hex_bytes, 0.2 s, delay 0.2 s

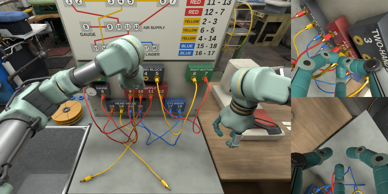R 290 435 292, 13 99 4, -93 14 -33, 28, tips 0 -22 147, 19 11 147, -19 11 147. L -49 340 476, 0 80 59, 0 -59 80, 2, tips 0 4 142, 11 -3 145, -11 -3 145. Base. Head 0 40. Camera 1533, 0 65 76, 100 0 0

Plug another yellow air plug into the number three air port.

800800800800800800CE1800800800800800800800800800800800800800800800FFF800800800800800800800800800800800800800800
